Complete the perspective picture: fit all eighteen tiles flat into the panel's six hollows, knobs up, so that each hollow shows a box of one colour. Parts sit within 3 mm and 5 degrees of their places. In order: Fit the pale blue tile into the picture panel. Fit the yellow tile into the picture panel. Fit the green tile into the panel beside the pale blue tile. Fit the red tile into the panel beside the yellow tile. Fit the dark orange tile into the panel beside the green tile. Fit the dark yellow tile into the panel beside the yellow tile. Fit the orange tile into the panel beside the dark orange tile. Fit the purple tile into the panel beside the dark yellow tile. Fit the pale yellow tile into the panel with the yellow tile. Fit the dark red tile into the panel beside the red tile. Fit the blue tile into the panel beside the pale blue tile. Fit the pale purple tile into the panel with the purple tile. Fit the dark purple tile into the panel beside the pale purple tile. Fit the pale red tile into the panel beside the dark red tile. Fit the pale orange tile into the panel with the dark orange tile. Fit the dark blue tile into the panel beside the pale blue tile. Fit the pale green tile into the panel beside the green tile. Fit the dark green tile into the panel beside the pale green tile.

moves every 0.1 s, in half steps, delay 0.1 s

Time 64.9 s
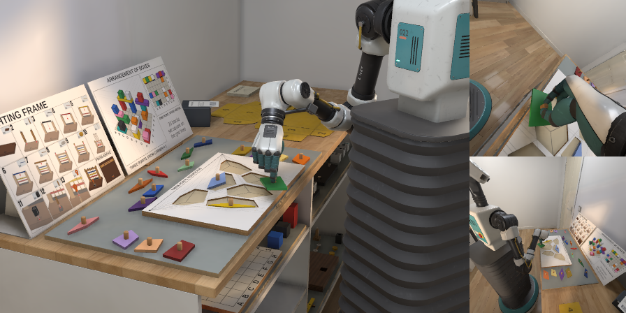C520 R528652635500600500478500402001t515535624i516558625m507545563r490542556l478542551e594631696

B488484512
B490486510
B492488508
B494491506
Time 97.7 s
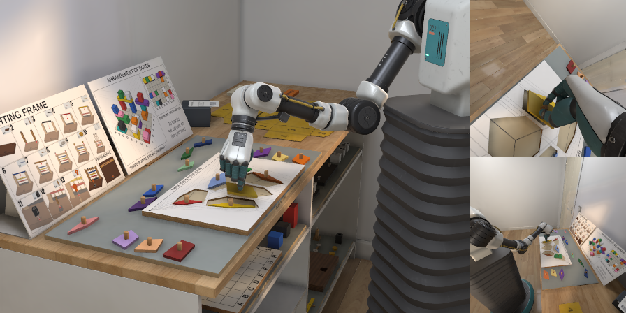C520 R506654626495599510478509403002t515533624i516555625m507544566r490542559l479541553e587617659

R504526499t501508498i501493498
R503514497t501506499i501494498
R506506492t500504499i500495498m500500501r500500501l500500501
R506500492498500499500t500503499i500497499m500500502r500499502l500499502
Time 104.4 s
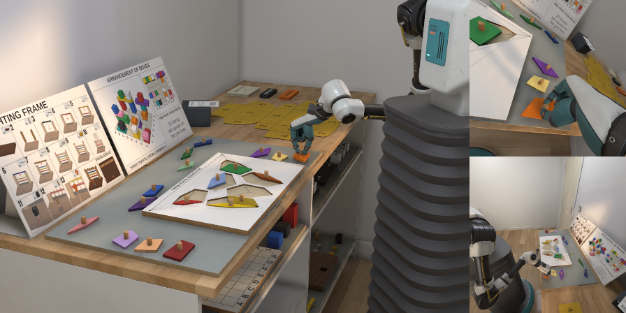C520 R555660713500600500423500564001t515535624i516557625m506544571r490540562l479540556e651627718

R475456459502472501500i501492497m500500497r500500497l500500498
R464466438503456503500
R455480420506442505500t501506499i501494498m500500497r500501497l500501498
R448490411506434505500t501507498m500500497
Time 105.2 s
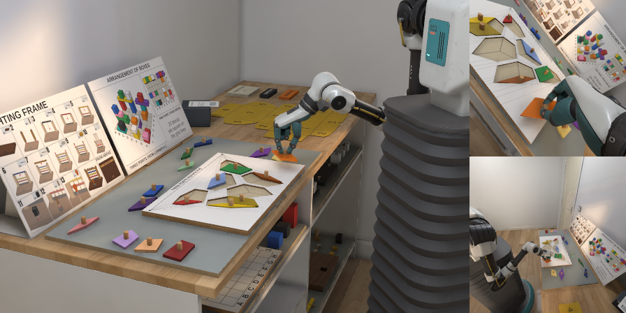C520 R539652686493600503400494496001t515535624i516557626m507545564r490542557l479541552e640635698

R448500409500430508500t501504499i501496499m500499502r500500501l500500501
R448498409498430507500t501505499r500500502
R453498420498438507500t501508498i501493498r500500501
R462500436499450504500i501492497m500500499r500501499
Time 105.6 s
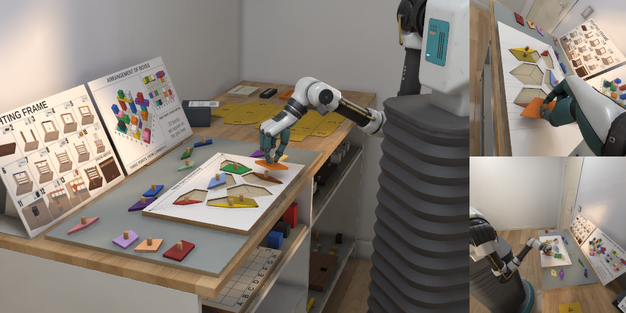C520 R528652667487599499414488450001t515535624i516558626m507544566r490542558l478541553e628636691

R477504457499466502500l500500499
R488508474499480502500t501506498i501493498
R497506489498490501500t501508498i501492498l501500500
Ri501491497l501500500
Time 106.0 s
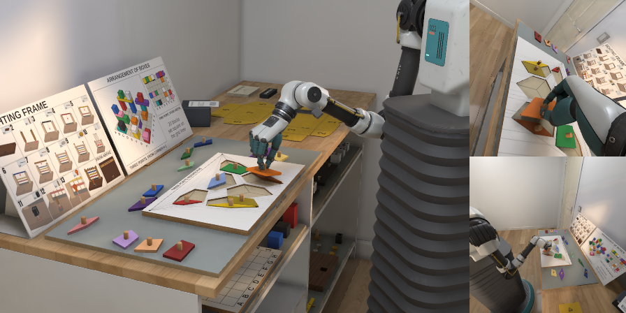C520 R523653659486599496427487433001t515535624i516557626m507544565r490543557l478541552e620635688

Rm500501499r500500499
Rt501507498i501494498
Rt501505499i501496499m500500501r500500501
Rm500499503r500499502l500500502
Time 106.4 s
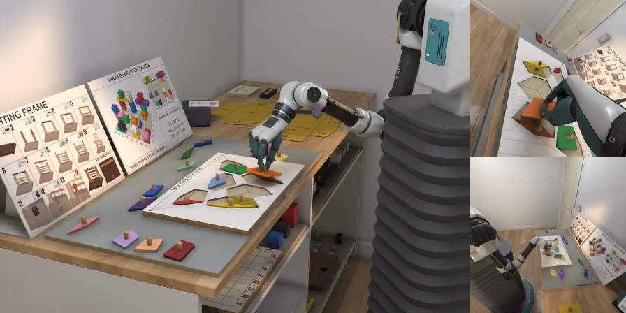C520 R523654659486599495428486432001t515534624i516557626m507545564r490543557l479541552e619635689

Rt500504499i500496499m500499503r500499503l500499502
R502498499t501503499i500497499m500499503r500499503l500499503
Rm500500503r500499503
Rm500500503l501499502
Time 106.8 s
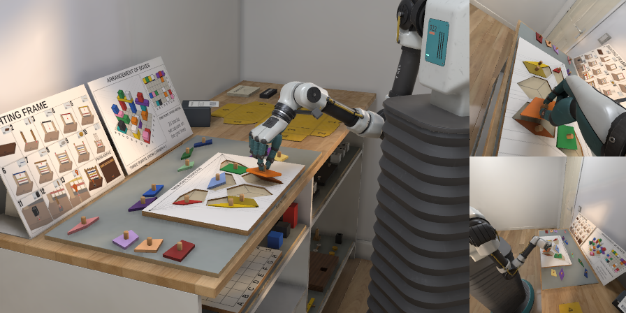C520 R523654659486599495428486432001t516534625i516558626m507543568r490541560l478540555e619635689

Rt500502499i500498499m500500503r500500502
Rt500504499i501496499
R501506498501500502500t500506498i501494498m500500499r499500500
R501522498t501509498i502491498m500500497r500500498l500501498
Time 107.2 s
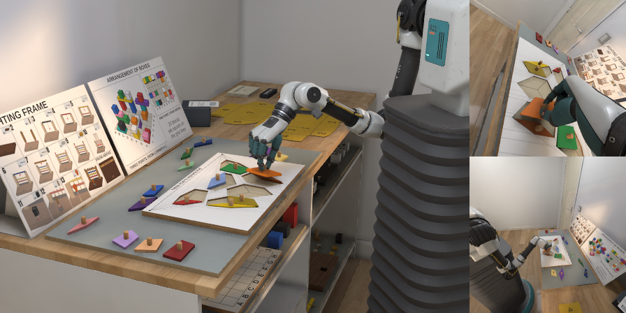C520 R523654659486599495428486432001t516534624i516558626m507543571r490541563l479539556e619635689

R501532498i501491497r500500497
R499528498t501509498m500500497l500501498
R502516499t501507498i501493497m500500497r500501497l500501498
R508506500t501506498i501495498
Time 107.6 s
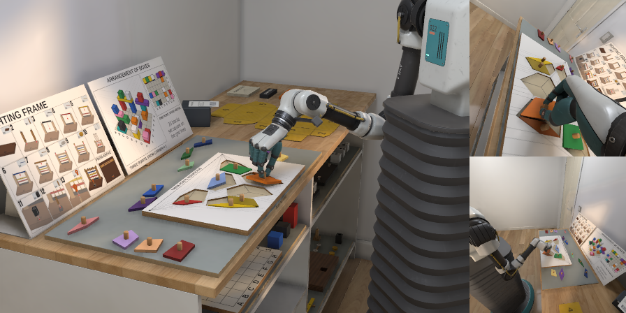C520 R523660659485599495428486432001t515535625i516557626m507544567r490541560l479540554e621635689

R510500497499500498500t501505499i501496499r500501499
R505500496502500493500i501495499m500500501r500500501l500500501
R497504497502500487500t501508498i501491498
R493506496504500484500t501507498i501492498m500501500r499500500l501500500
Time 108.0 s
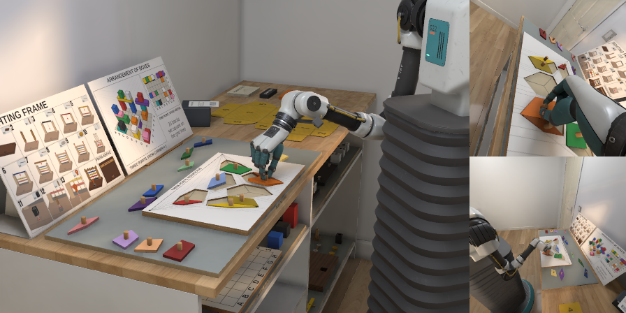C520 R524661659488599496427489432001t516535625i516558626m507544566r490542559l478541553e622635689

R495504497504500486500t500505498i500494498
R499502496503500491500t500504499i500496499m499500500l501500500
R499500496t500504499i500497499m500499502r500500501l500499501
Rt500503499m500499503r500499502l500499502
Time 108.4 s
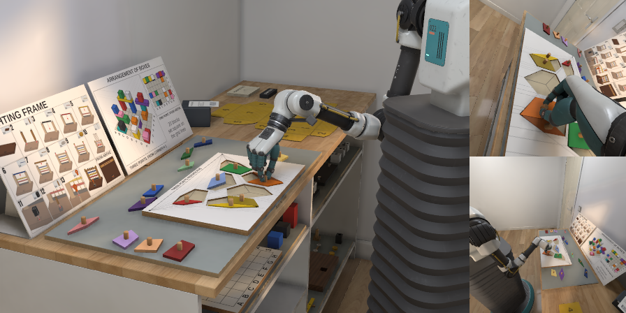C520 R523662659497600498427496432002t515534625i516557626m506544566r490542559l479541553e617635687

R501500498i500498499m500500503r500499503l500499502
Rm500500503l501500502
Rt500503499r500500502l501500502
Rt500501500i500499500m500500501r500500501l500500501
